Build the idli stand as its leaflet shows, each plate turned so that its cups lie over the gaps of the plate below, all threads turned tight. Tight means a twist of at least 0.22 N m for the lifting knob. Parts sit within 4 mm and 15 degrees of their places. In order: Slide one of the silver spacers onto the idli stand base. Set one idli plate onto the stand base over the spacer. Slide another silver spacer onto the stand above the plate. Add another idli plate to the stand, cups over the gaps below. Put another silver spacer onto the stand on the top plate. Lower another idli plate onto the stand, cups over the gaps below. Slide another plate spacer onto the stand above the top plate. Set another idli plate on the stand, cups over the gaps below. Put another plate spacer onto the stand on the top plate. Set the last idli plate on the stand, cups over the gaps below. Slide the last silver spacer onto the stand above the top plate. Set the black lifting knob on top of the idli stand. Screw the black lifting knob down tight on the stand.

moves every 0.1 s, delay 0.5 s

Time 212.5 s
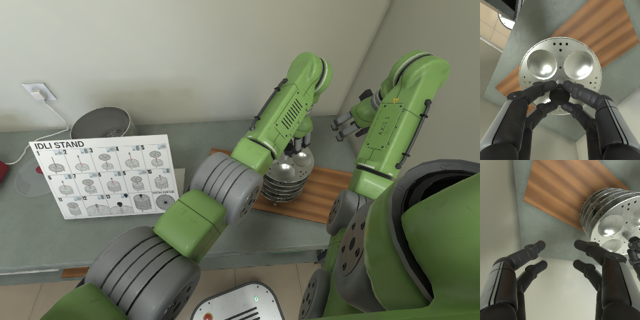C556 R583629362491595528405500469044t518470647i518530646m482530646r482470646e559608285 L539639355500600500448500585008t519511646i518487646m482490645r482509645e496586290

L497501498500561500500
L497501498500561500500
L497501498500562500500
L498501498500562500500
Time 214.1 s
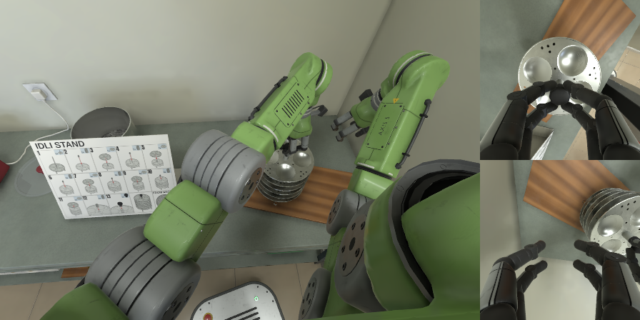C556 R583629363491595528405500469044t518470647i518530646m482530646r482470646e559608285 L539639355500600500532500405008t519512646i518488646m482490645r482509645e496572290

Lt500499500i500501500m500501500r500499500
Lt500501500i500499500m500499500r500501500
L499501498t500502500i500499500m500499500r500502500
Lt500502499i500498499m500498499
Lt500503500i500497500m500497500r500503500
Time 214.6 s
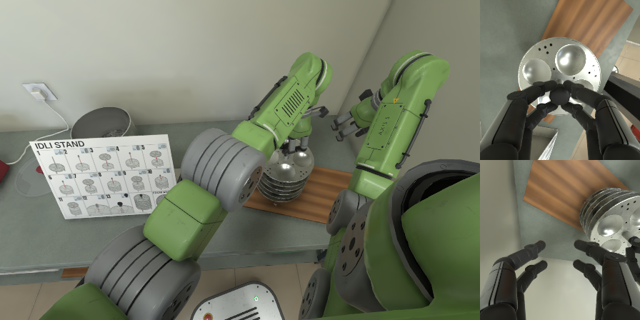C556 R583629363491595528405500469044t518470647i518530646m482530646r482470646e559608285 L539639355500600500529500404009t519512646i518487646m482490645r482510645e496571290

Lt499506500i500493500m500493500r500508500
Lt499507501i500492501m500491501r500510501
Lt499504500m500493501
Lt500501500i500499500m500497501r500503501
Re501499501 L498498498500487500500i500501500m500500501e500512500
L498497498500464500500i500502500
L498497498500446500500r500499500
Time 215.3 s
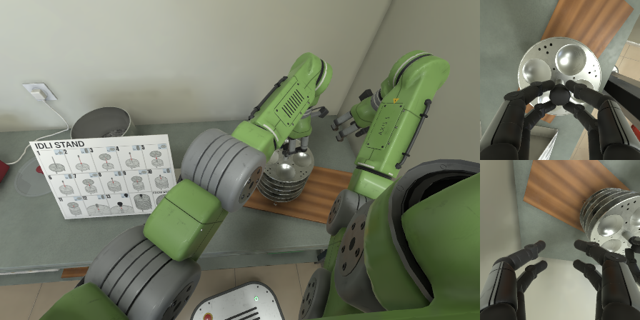C556 R583629363491595528405500469044t518470647i518530646m482530646r482470646e559608285 L539639354500600500529500404017t519516646i518483646m482485645r482514645e496571290

L499497498501439500500
L499499497500438500500
L499499498500438500500
L499499498500439500500
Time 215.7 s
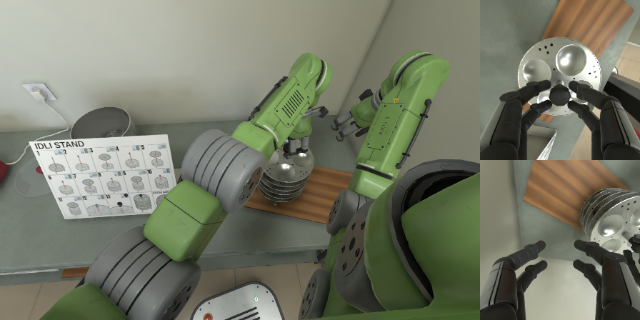C556 R583629363491595528405500469044t518470647i518530646m482530646r482470646e559608285 L539639354500600500535500406026t518520646i518479646m482479646r482521646e496572290

L498500498500439500500
L499499497500439500500
L498499498500439500500
L499499498500439500500
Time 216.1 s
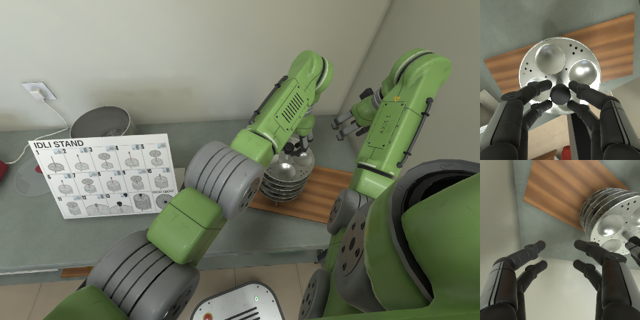C556 R583628363491595528405500469044t518470647i518530646m482530646r482470646e559607285 L539638354500600500592500461024t518520646i518480646m482480647r482520646e496579290

L499500498500439500500
L499499498500439500500
L499498498500439500500
L499499498500438500500
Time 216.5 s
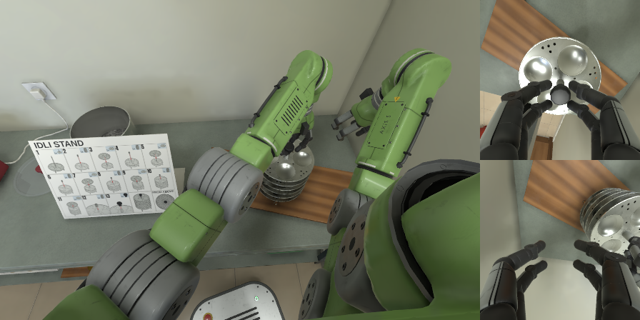C556 R583628363491595528405500469044t518470647i518530646m482530646r482470646e559607285 L539638354500600500589500546024t518520646i518480646m482480647r482520646e496583290

L499499497500438500500
L498499497500439500500
L498499498500439500500
L499499498500439500500
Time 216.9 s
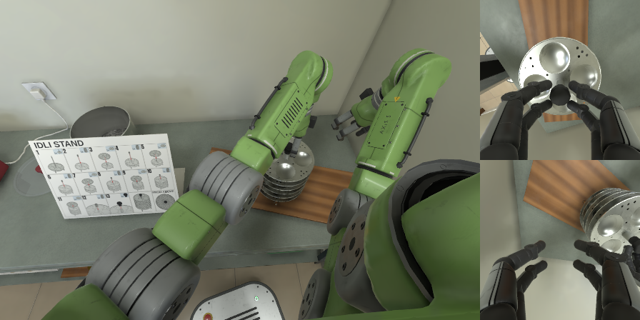C556 R583628363491595528405500469044t518470647i518530646m482530646r482470646e559607285 L539638354500600500523500597024t518520646i518480646m482480647r482520646e496586290

L499499498500439500500
L499499498500439500500
L499499498500438500500
L499499498500438500500
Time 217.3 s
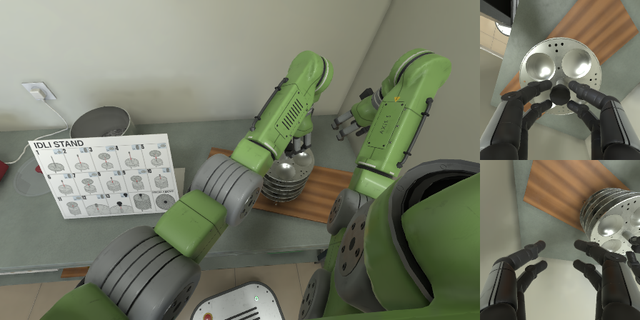C556 R583628363491595528405500469044t518470647i518530646m482530646r482470646e559607285 L539638354500600500440500580024t518520646i518480646m482480647r482520646e497587290

L499499498500439499500
L498499497500439499500
L498499497500439500500
L498498498500451500500
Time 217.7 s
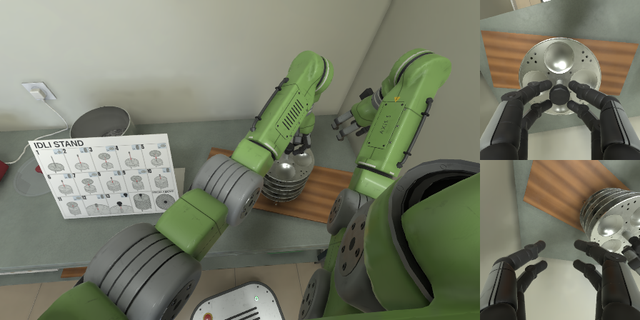C556 R583628363491595528405500469044t518470647i518530646m482530646r482470646e559607285 L539638355500600500400500495024t518520646i518480646m482480647r482520646e497588291

L499498498501475500500
L499500498500493500500
hold
L498499498500500500500
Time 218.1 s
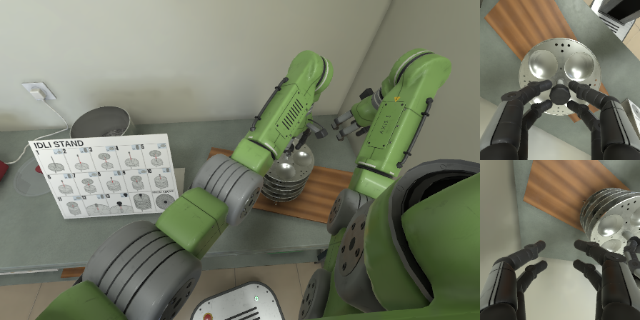C556 R583628363491595528405500469044t518470647i518530646m482530646r482470646e559607285 L539638354500600500432500427024t518520646i518480646m482480647r482520646e497588291

Lt500496500i500505500m500505500r500496500
hold
Lt500496500m500506500r500495500
Lt500496500i500505500m500506500r500495500
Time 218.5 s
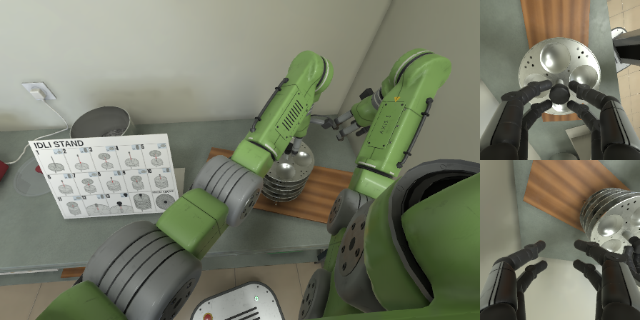C556 R583628363491595528405500469044t518470647i518530646m482530646r482470646e559607285 L539638354500600500470500405024t518520646i518480646m482480647r482520646e497588291

Lt500496500i500501500m500505500r500495500
Lt500496500m500501500r500495500
Lt500498499i500505498m500505498r500497499
Lt500494497i500512496m500511495r500492496
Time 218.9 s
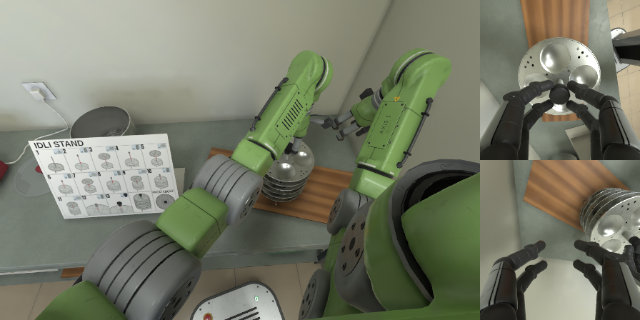C556 R583628363491595528405500469044t518470647i518530646m482530646r482470646e559607285 L539638354500600500470500405017t518517646i518484647m482484647r482517646e497588291

L499499498t500493497i500514495m500514494r500491495
Lt500493497r500491496
L499499497500513500500t500493497m500510496r500493497
L499499497501536500500
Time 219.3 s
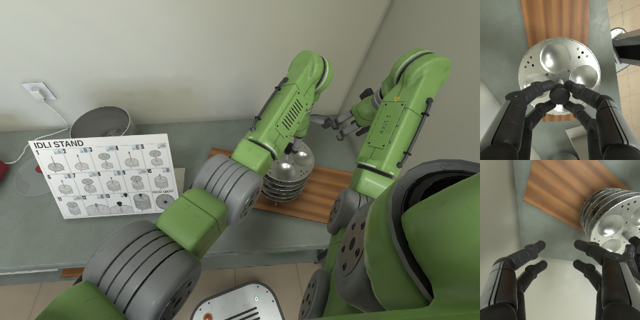C556 R583628363491595528405500469044t518470647i518530646m482530646r482470646e559607285 L539638354500600500470500405013t518514646i518485647m482487647r482512646e497588291

L499500497501554500500
L499501497500561500500t499492497i500513495m500510496r500491497
L499501497500562500500t499491496i500515494m500512495r500489496
L499501497500561500500t499490496i500517493m500513494r500488495
L498501497500561500500
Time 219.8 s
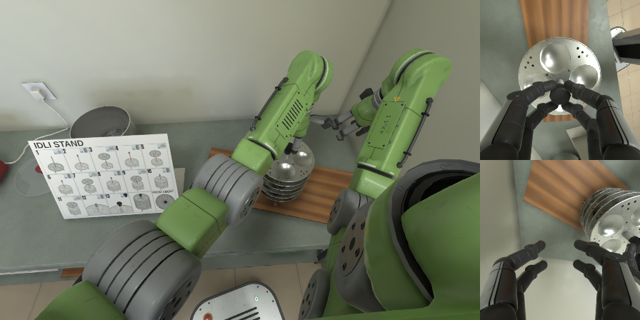C556 R583628362491595528405500469044t518470647i518530646m482530646r482470646e559607285 L539638354500600500464500407010t519513646i518487646m482491646r482510645e497588291

L498501497500562501500
L498501497500562501500i500516493
L498501497500561501500
L498501497500561500500
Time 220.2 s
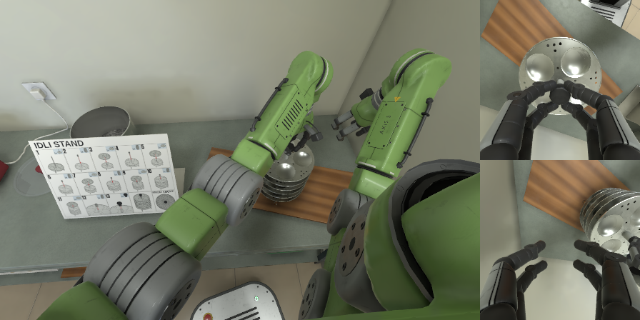C556 R583628362491595528405500469044t518470647i518530646m482530646r482470646e559607285 L539638355500600501408500462009t519512646i518487646m482491646r482510645e497588291

L497501497500562500500
L497501497500562500500
L497501497500561500500
L498501498500561500500
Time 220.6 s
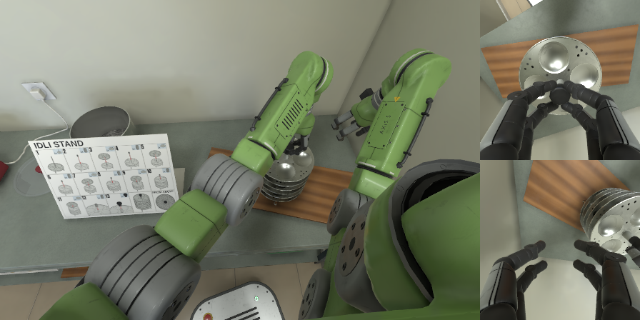C556 R583628362491595528405500469044t518470647i518530646m482530646r482470646e559607285 L539638355500600500411500546008t519512646i518488646m482491645r482509645e496587290

L498501498500561500500
L497501498500562500500
L497501498501562500500
L498501498501561500500
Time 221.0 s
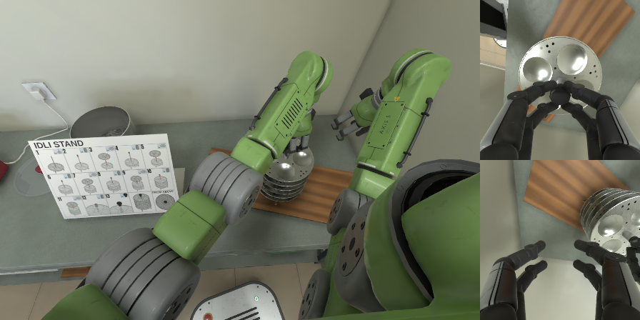C556 R583628363491595528405500469044t518470647i518530646m482530646r482470646e559607285 L539638354500600500479500598008t519512646i518488646m482491645r482510645e496586290

L498501498500561500500
L498501499500561500500m500512495
L498501499500562500500
L498501499500562500500
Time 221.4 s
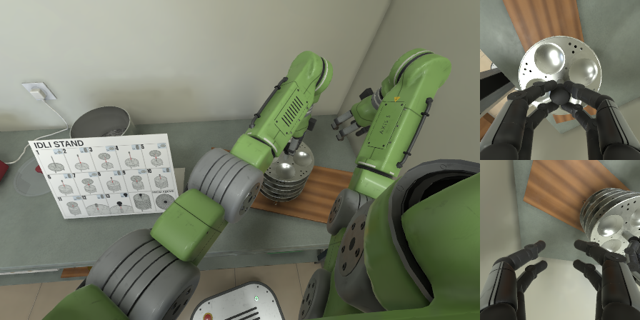C556 R583628363491595528405500469044t518470647i518530646m482530646r482470646e559607285 L539638354500600500569500572008t519512646i518488646m482491645r482510645e496582290

L498501499500561500500
L499501498500561500500
L499501498500562500500
L499501498500549500500
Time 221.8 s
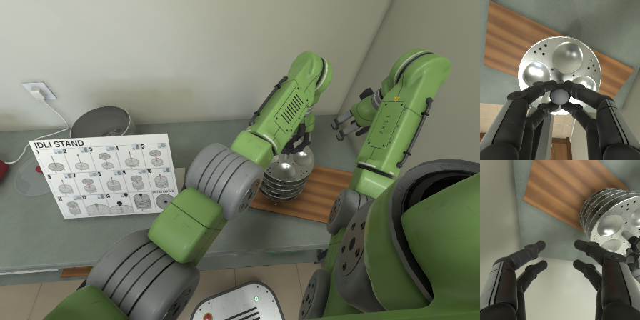C556 R583628363491595528405500469044t518470647i518530646m482530646r482470646e559607285 L539638355500600500600500494008t519512646i518488646m482491645r482510645e496578290

L499501498500525500500t499489496
hold
hold
hold
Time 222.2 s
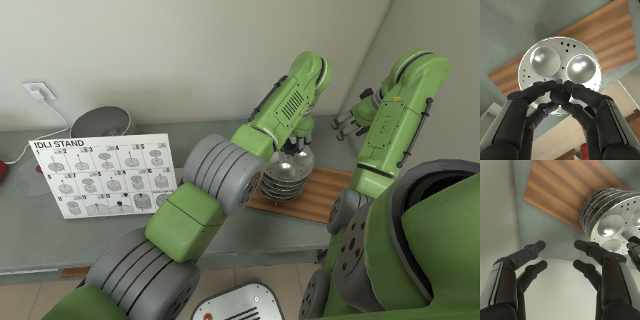C556 R583628363491595528405500469044t518470647i518530646m482530646r482470646e559607285 L539638355500600500568500427008t519512646i518488646m482492645r482509645e496574290

Lt500495498i500509497m500506498r500494498
Lt500500499i500501500m500501500r500499500
Lt500501500i500499500m500499500r500501500
Lt500501500i500499500m500498500r500501500
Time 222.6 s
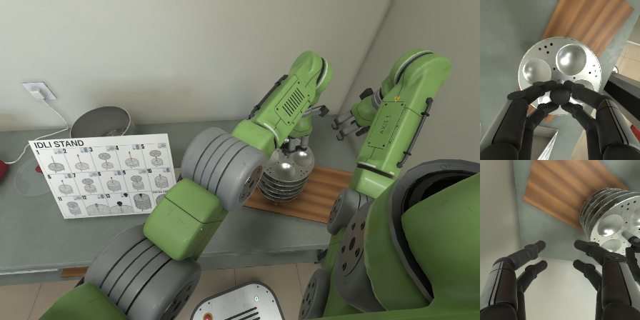C556 R583628363491595528405500469044t518470647i518530646m482530646r482470646e559607285 L539638355500600500530500404008t519512646i518488646m482491645r482509645e496571290

Lt500502500i500498500m500498500r500502500
Lt500503500i500497500m500497500r500503500
Lt499507500i500494500m500490500r500508500
Lt499507501i500493500m500488501r500509501
Lt499504500i500494500m500488501
Lt500500501i500498500m500496501r500503501
Re501499501 L498498498501487500500t500499500i500501500m500501500e500512500
L498497498501464500500
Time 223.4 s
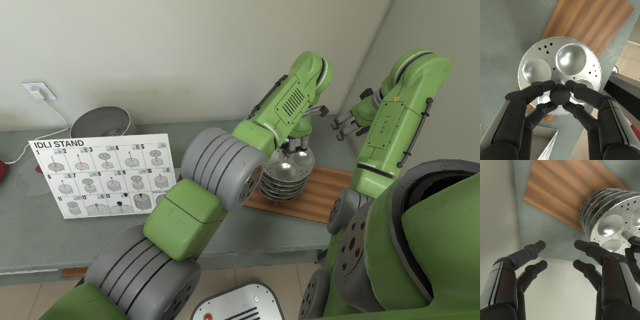C556 R583628363491595528405500469044t518470647i518530646m482530646r482470646e559607285 L539639355500600500530500404018t519517646i518483646m482487645r482514645e496571290

L498497497500446500500m500502500
L499497498500439499500
L499499498500439500500
L499499498500439500500
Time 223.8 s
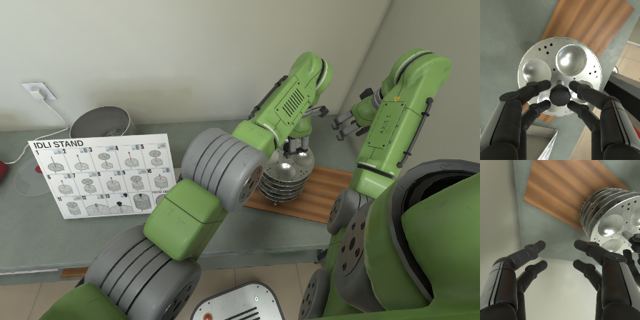C556 R583628362491595528405500469044t518470647i518530646m482530646r482470646e559607285 L539639354500600500531500405026t518521647i518478646m482478647r482520646e496571290

L499498498500439500500
L498500497500439500500
L499499497500439500500
L499500498500439500500
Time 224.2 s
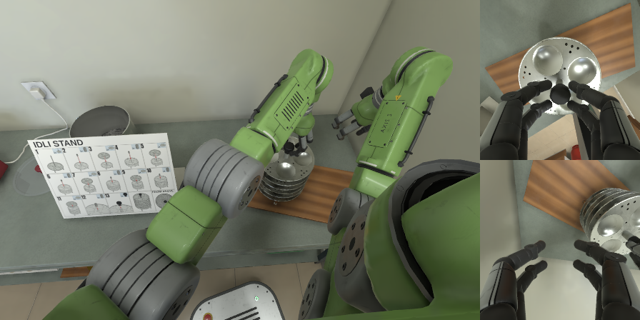C556 R583627363491595528405500469044t518470647i518530646m482530646r482470646e559606285 L539637355500600500587500452024t518520646i518480646m482480646r482520646e496577290

L499499498500438500500
L499499498500438500500
L499499498500439500500
L499499498500439500500
